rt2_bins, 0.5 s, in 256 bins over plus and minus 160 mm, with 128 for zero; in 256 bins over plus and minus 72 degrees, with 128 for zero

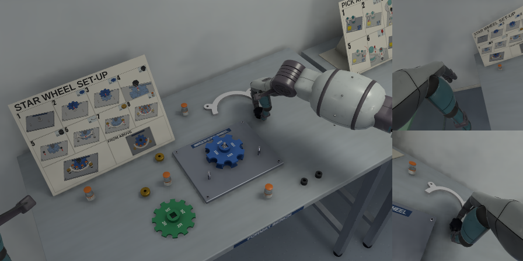R 772 -722 28, 0 -1 -100, 87 -50 0, 20, tips 22 30 153, 23 86 155, 9 54 87. L 778 144 314, 0 1 -100, -100 -1 0, 119, tips 22 14 152, 30 -130 154, 6 -130 154. Camera 267 107 946, 49 -49 -72, -75 -66 -6

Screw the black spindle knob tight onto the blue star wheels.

0 127 136 145 128 128 128 244 128 128 128 128 127 128 128 128 124 128 128 128 128 128 128 0 128 128 128 128 128 128 128 128 128
